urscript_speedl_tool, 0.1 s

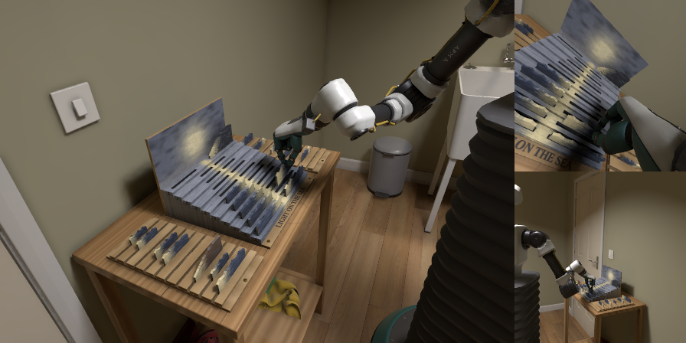R 56 415 737, -5 99 10, -85 -10 52, 0, tips 15 39 124, 16 54 126, 6 45 64, -10 43 57, -22 41 52. Base. Camera 1354, -3 52 86, 100 6 0

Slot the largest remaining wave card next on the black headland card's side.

speedl(in_tool([0.002, -0.002, 0.012, 0.00, 0.00, 0.00]), a=5)
rq_move(255)
set_thumb([0.000, 0.000, 0.000])
set_index([0.000, 0.000, 0.000])
set_middle([0.000, 0.000, 0.000])
set_ring([0.000, 0.000, 0.000])
set_little([0.000, 0.000, 0.000])
set_base([0.000, 0.000, 0.00])
